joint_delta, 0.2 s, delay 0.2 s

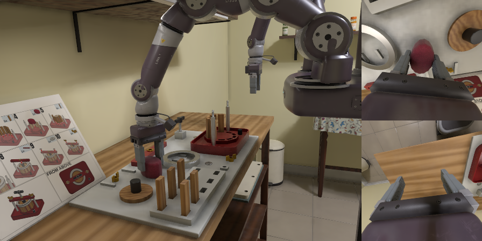R joints 43 23 21 108 0 28 -43, 323 -432 1029, 0 0 -100, 0 100 0, 94. L joints 11 50 26 74 0 29 -35, 504 271 903, 0 0 -100, 42 91 0, 56. Torso joints 815. Base. Camera 80 936 1222, 42 -88 -24, -91 -42 -5

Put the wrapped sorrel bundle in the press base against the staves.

R500500500500500500499500 L460439500542500518489490 B500500500
